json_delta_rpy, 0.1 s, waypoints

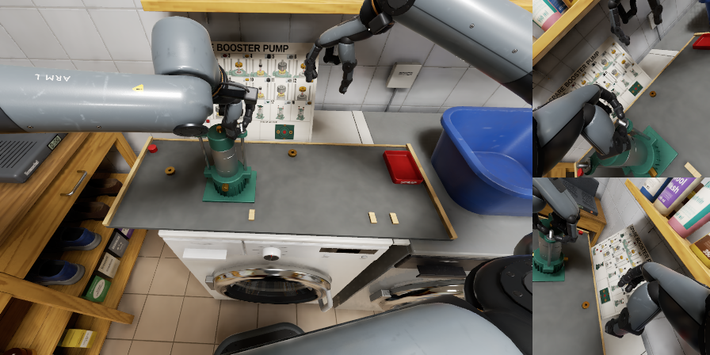R 582 -256 276, 0 -1 -100, 81 58 -1, 67, tips 16 5 124, 27 88 125, 6 89 125, -13 41 67. L 522 -42 219, -1 -1 -100, -88 48 1, 5, tips 18 -29 108, 25 -58 109, 6 -44 66, -13 -42 58. Base. Head -12 52. Camera 124 -16 546, 61 -13 -78, -21 -98 0

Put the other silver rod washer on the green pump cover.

{"right": {"position": {"x": -0.1, "y": -0.5, "z": -0.4}, "rotation": {"roll": -0.2, "pitch": 0.0, "yaw": -0.1}, "grip": 0.71, "thumb": {"thumb_x": 0.1, "thumb_y": -0.5, "thumb_z": 0.0}, "index": {"index_x": 0.4, "index_y": 0.4, "index_z": 0.0}, "middle": {"middle_x": 0.0, "middle_y": 0.2, "middle_z": 0.0}, "ring": {"ring_x": -0.1, "ring_y": -0.3, "ring_z": -0.4}}, "left": {"position": {"x": 0.1, "y": -0.1, "z": -0.4}, "rotation": {"roll": 0.1, "pitch": -0.2, "yaw": -0.2}, "thumb": {"thumb_x": 0.4, "thumb_y": 0.5, "thumb_z": 0.0}, "middle": {"middle_x": 0.0, "middle_y": 0.0, "middle_z": 0.8}, "ring": {"ring_x": 0.3, "ring_y": 1.4, "ring_z": 1.1}}, "base": {"forward": 0.2, "left": 0.0, "turn_left": 0.0}, "head": {"pan": -0.7, "tilt": -0.3}}
